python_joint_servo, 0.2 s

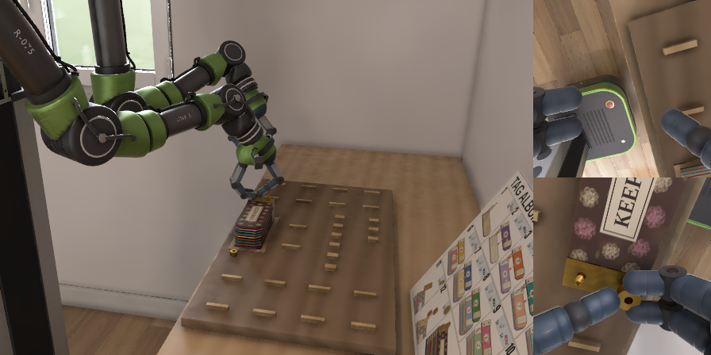R joints -63 22 71 -28 -64 -133, 383 270 79, 0 0 -100, -93 -38 0, 2, tips 0 -10 128, 12 9 129, -12 9 130. L joints 59 -6 116 40 -99 110, 319 483 131, 0 0 -100, 93 -36 0, 53, tips 0 36 133, 12 -35 134, -12 -35 134. Torso joints 732. Base. Camera 638 -836 583, -19 91 -37, 98 21 1
right.servo_j([-1.098, 0.383, 1.246, -0.482, -1.110, -2.329])
right.gripper.move(0.002)
right.move_thumb(0.000, -0.010, 0.128)
right.move_index(0.012, 0.009, 0.129)
right.move_middle(-0.012, 0.009, 0.130)
left.servo_j([1.032, -0.106, 2.016, 0.698, -1.723, 1.917])
left.gripper.move(0.053)
left.move_thumb(0.000, 0.036, 0.133)
left.move_index(0.012, -0.035, 0.134)
left.move_middle(-0.012, -0.035, 0.134)
torso.move(0.732)
base.move(0.000, 0.000, 0.000)

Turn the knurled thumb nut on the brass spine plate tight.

right.servo_j([-1.109, 0.395, 1.228, -0.538, -1.150, -2.219])
right.gripper.move(0.000)
right.move_thumb(0.000, -0.001, 0.123)
right.move_index(0.012, 0.003, 0.126)
right.move_middle(-0.012, 0.002, 0.127)
left.servo_j([1.032, -0.105, 2.015, 0.698, -1.723, 1.917])
